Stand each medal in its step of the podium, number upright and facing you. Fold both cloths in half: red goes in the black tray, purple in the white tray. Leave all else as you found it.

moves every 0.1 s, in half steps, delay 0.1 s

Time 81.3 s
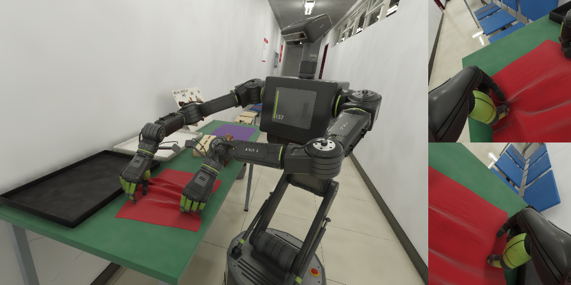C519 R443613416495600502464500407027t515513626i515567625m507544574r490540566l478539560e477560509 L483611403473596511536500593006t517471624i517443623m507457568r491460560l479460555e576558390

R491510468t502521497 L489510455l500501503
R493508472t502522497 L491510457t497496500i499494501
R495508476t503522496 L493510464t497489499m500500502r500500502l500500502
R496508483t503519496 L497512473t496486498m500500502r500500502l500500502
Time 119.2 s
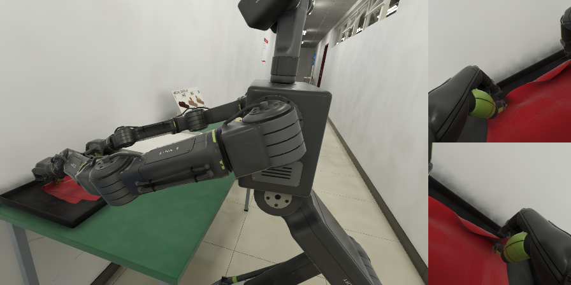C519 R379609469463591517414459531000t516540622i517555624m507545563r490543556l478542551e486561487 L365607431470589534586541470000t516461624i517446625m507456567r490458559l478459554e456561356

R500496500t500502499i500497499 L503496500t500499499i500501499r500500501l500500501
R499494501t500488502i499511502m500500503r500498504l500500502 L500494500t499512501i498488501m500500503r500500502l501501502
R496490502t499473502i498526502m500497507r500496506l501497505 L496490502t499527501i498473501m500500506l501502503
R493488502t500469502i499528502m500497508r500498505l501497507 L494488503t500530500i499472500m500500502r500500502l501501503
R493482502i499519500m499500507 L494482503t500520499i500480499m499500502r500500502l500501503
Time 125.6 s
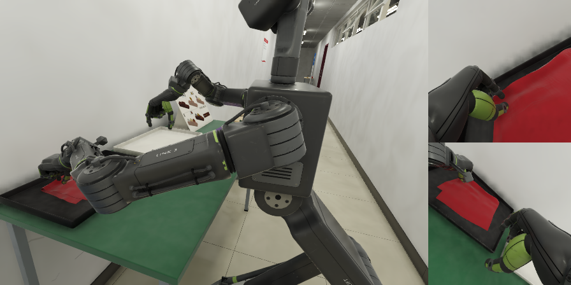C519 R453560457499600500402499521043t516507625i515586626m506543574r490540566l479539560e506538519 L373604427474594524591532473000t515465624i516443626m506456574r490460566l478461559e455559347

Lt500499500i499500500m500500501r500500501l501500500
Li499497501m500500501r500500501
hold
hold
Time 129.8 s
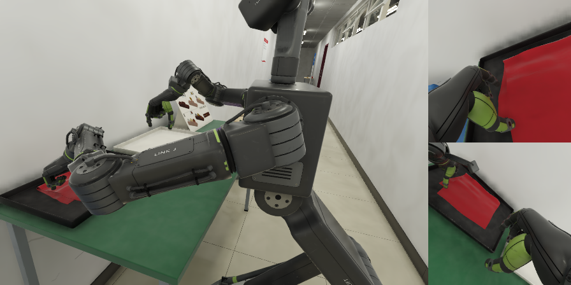C519 R453560457499600500402499521043t516507625i515586626m506543574r490540566l479539560e506538519 L387604414497599511600502502049t515498624i515410626m506456575r490460566l479461560e454557343

L522520490498494493500
L514514494
hold
hold
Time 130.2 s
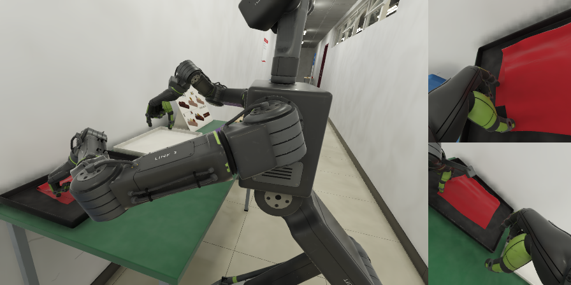C519 R453560457499600500402499521043t516507625i515586626m506543574r490540566l479539560e506538519 L391608412501600510600499505049t515498624i515410626m506456575r490460566l479461560e455559342

hold
L501500501
L503508503
L503516503
L503518503
L503514500
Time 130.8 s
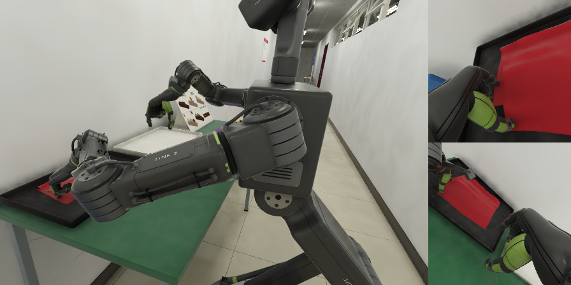C519 R453560457499600500402499521043t516507625i515586626m506543574r490540566l479539560e506538519 L391610413501600510600499505049t515498624i515410626m506456575r490460566l479461560e455560342

L504514498
L503512497
R499500499 Li501500500
L503510497
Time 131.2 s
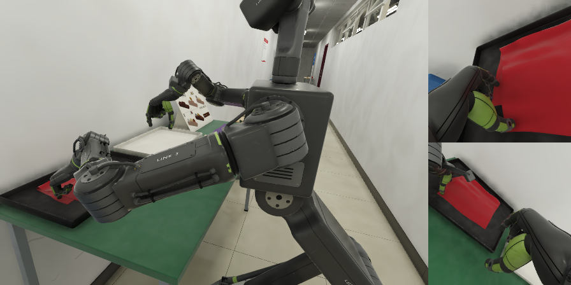C519 R453560457499600500402499521043t516507625i515586626m506543574r490540566l479539560e506538519 L391610413499599510600500505049t515498624i514410626m506456575r490460566l479461560e455560342

Lt500499500i501499500
hold
L504508498t499499500
Li501499500
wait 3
L503508497499500499500
L503508497500500500500
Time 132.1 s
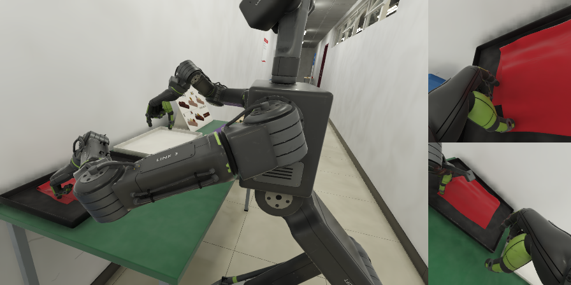C519 R453560457499600500402499521043t516507625i515586626m506543574r490540566l479539560e506538519 L391610413499600510600500505050t515497624i515409625m506456575r490460566l479461560e455560342

Li501500500
Lt500499500
L503510497
hold
Lt499498500
hold
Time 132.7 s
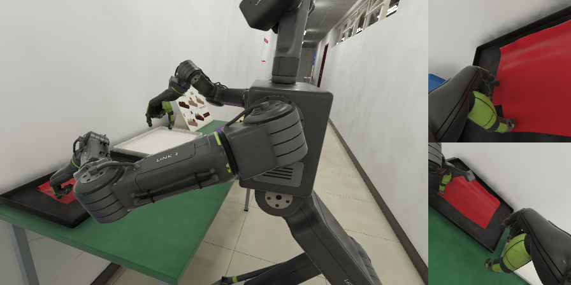C519 R453560457499600500402499521043t516507625i515586626m506543574r490540566l479539560e506538519 L391610413499599510600500505050t515498624i515409625m506456575r490460566l479461560e455560342

hold
Lt500487500i500514500
hold
Lt500487500i500513500
L504510498t500490500i500506500
Lt500497500i500505500
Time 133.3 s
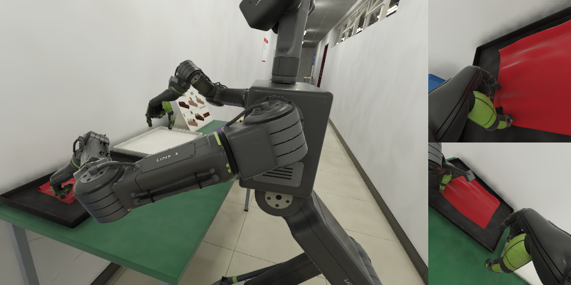C519 R453560457499600500402499521043t516507625i515586626m506543574r490540566l479539560e506538519 L391610413499599510600500505035t515488624i515420625m506456575r490460566l479461560e455560342

L503508497t500497500
Lt500497500
Lt500496500
L504510496i500504500m500500499
Lt501487498i501513498m500500497r500500498l500499498
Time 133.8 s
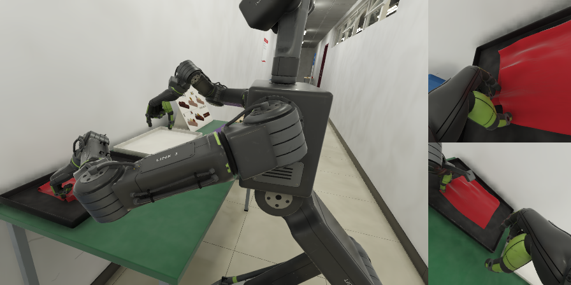C519 R453560457499600500402499521043t516507625i515586626m506543574r490540566l479539560e506538519 L391610413499599510600500505031t515485624i515422625m506456575r490460566l479461560e455560343

Lt502477496i503522496r500500497l500500497
Lt502476495i503522495m500500497r500500497l501500497
Lt500487498i501510498m500500497r500500497l501500497
Lt499498501i499501501m500500497r500500497
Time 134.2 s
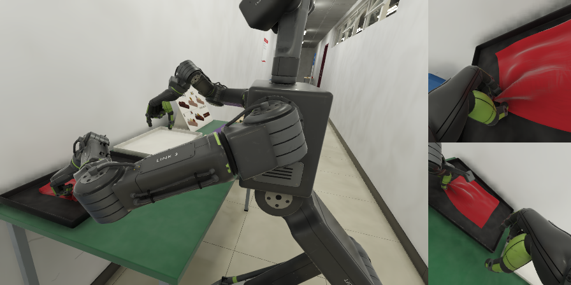C519 R453560457499600500402499521043t516507625i515586626m506543574r490540566l479539560e506538519 L391611413500600510600500505000t517464620i518444621m507456571r490460563l479461557e455561342

L501504499t499504502i499496502m500500497r500500497l500500498
L503506497t499505502i499496502m500500497r500500497l500500498
L503508497t499505502i499496502m500500497r500499498l500499498
Lt499505502i499496502l500499499
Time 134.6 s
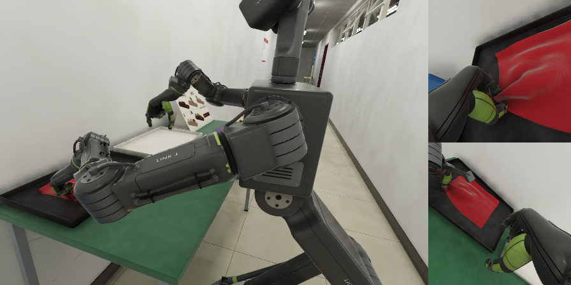C519 R453560457499600500402499521043t516507625i515586626m506543574r490540566l479539560e506538519 L391610413499599510600500505000t516464621i517443622m507456567r490460559l479461554e455561342

L503510497t499506502i499495502m500500501r500499501l500499501
Lm500500503r500500502l500500502
Lm500500504r500500503l500500503
L504510496i499495502r500500503
Lt499506502m500500503l501501502
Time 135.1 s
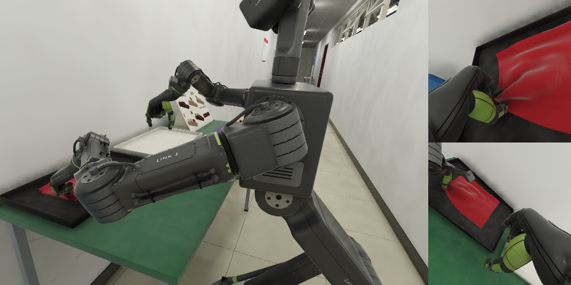C519 R453560457499600500402499521043t516507625i515586626m506543574r490540566l479539560e506538519 L391610413499599510600500505000t516465622i517443623m507456569r490459561l478460555e455561343

Lr500500502
Ll500501502
Lm499500501
Lr500500501
L501500499500500500500t499506502i499494502m500500501
L503500497499500499500t499511502i498488502m500500501r500501501
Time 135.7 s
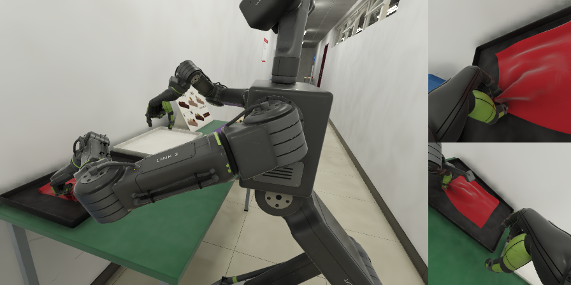C519 R453560457499600500402499521043t516507625i515586626m506543574r490540566l479539560e506538519 L391610413499599510600500505002t516467623i516442624m506456572r490459564l478461558e455561342

L504498496t500516501i499483501m500500502r500501501l501500501
L504494496t500515500i499483500r500500501
L503484497t500512500i500486500
L501472499t500505500i500491500
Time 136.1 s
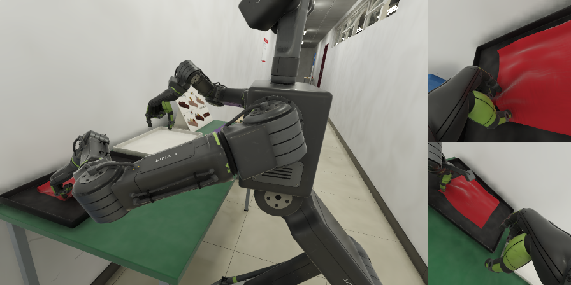C519 R453560457499600500402499521043t516507625i515586626m506543574r490540566l479539560e506538519 L391609413500600510600500505028t515483624i515423625m506456574r490460566l479461559e455560342

L501466499t500501500i500498500
L501464499i500502500
L501466499
L501470499
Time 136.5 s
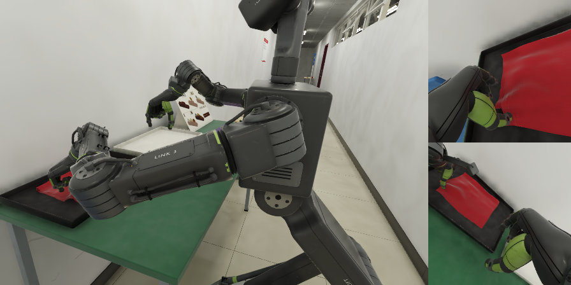C519 R453560457499600500402499521043t516507625i515586626m506543574r490540566l479539560e506538519 L391602413500600510600500505033t515486624i515420625m506456574r490460566l479461559e454558342

L501480499
L501490499
L501496499
hold
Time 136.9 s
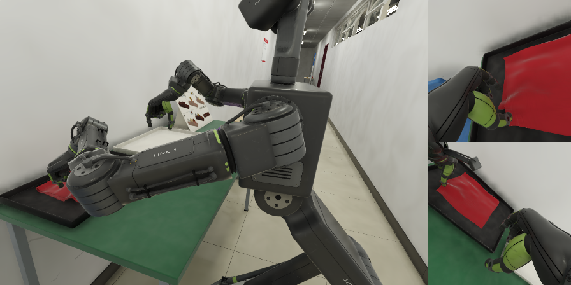C519 R453560457499600500402499521043t516507625i515586626m506543574r490540566l479539560e506538519 L391599413500600510600500505032t515486624i515421625m506456574r490460566l479461559e454556342

hold
R490508499t499510500i500489500 L503498500500502500500t500495500i500505500
R475520501497502500500 L504500501501506499500
R455534502494504500500t500509500i501490500 L507500504503512500500i500505500
R439546504493506502500t500498500i500498500 L510502504503516500500t500497500i500503500
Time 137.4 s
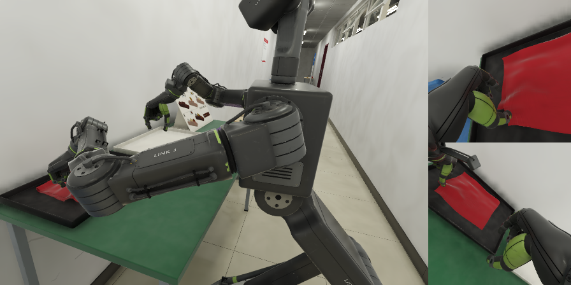C519 R449563458500600498402500522029t515515625i515576626m506543574r490540566l479539560e506539518 L391599413501599510600499502026t515482624i515425625m506456574r490460566l479461559e454556341

R429556503493508502500t501506499i501490498m500500499r500500499l500500499 L512502505503518500500t501490498i501511498m500500498r500500498l500499499
R425560505490508502500t500503500i500499500m500501500r499500500l501500500 L512502508504518498500t500497500i500504500m500501500r499500500l500499500
R422562505490508502500t500504500 L512502508504520498500t500501500i500498500m500500501r500500501l500500501
R421564507492508503500m500500501r500500501 L512502505504520498500t499504501
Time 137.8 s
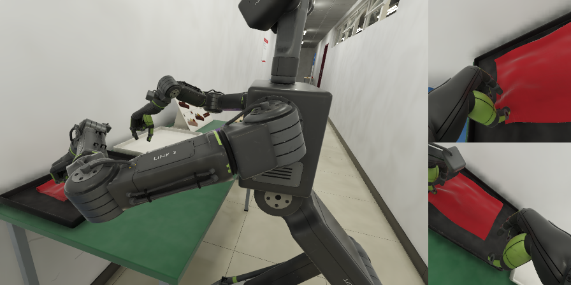C519 R433576459499600492404502527023t515519625i516571625m506544574r490540566l479539559e504546516 L393600415502599512599499489017t516476624i516431625m506457573r490460565l479460559e454557339

R425562505490508505500e483528477 L512502505504520498500i499497500
R434562505490508505500e485524478 L510502507503520500500
R449560505494506503500 L509502505503520500500
R465560503496504502500 L507504504504518498500e500496492
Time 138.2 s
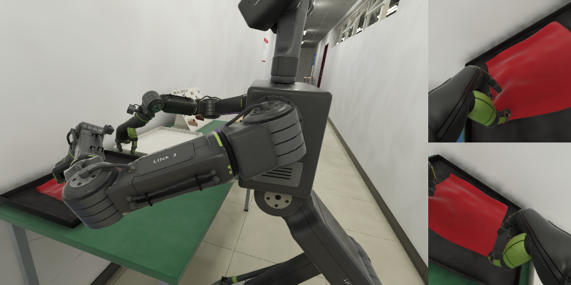C519 R418590460497599486405502532024t515520625i515574626m506543574r490540566l479539560e500552511 L396601417505599514596499474022t515479625i515427625m506456574r490460566l479461560e455558336

R477560501 L507508504
R486560501 L507514504500504500500
R494552500 L507516504500502500500
R499538499 L503512500
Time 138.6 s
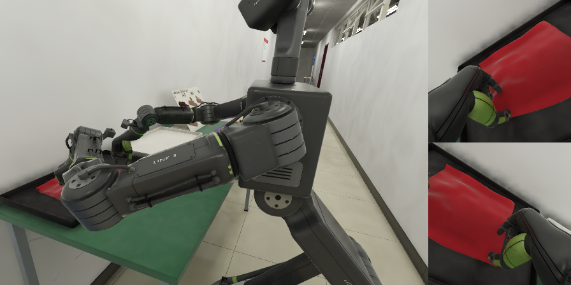C519 R413603460497599484406503533024t515520625i515574626m506543574r490540566l479539560e499558507 L397604418507599514594499467023t515480625i515427625m506456574r490460566l479461560e455558335

R501518499 L503506497
R501504499
hold
hold
R501504499500500503500 L503504500500500503500
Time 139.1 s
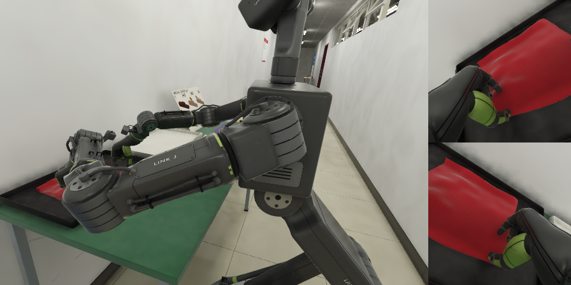C519 R413607460497599484406502533024t515520625i515574626m506543574r490540566l479539560e500561506 L397605418507599515594499467023t515480625i515427625m506456574r490460566l479461560e456559335

R500516500503500506500 L504518501502500504500
R501524501503500506500 L504526501502500504500
R500522500 L503524500
R501518499 L501518499
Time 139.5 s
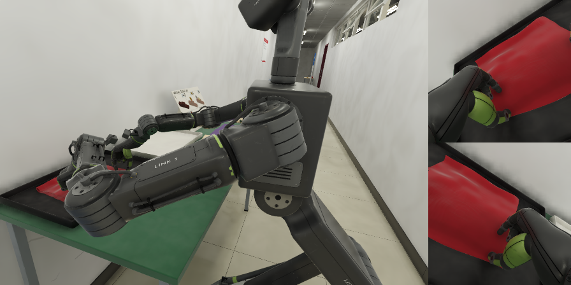C519 R413611460494599486406499533024t515520625i515574626m506543574r490540566l479539560e501563506 L397609418505599515594501467022t515480625i515427625m506456574r490460566l479461560e457562335

R503516500 L503516497
R501514501t500501500 L501514499i500499500
R500512500 L501512499
R501510501
